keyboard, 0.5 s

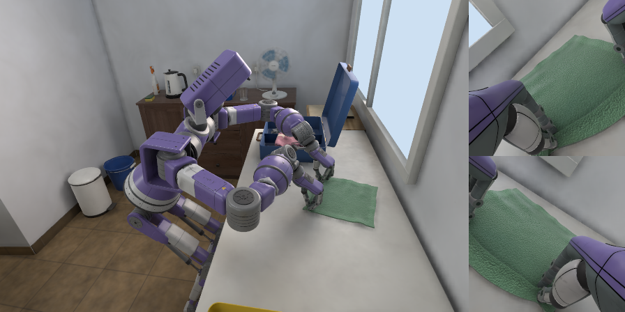R 237 672 796, -1 100 1, 93 1 -37, 0, tips 15 39 125, 20 53 126, 2 49 125, -13 47 121. L 321 673 944, 0 100 0, -83 0 55, 0, tips 15 -36 125, 21 -51 126, 2 -50 125, -13 -47 122. Base. Camera 690, -4 49 87, 100 7 0

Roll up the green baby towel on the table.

R> d2 r14 s1 k1 l1 thumb 0 2 0 L> d1 r14 e1
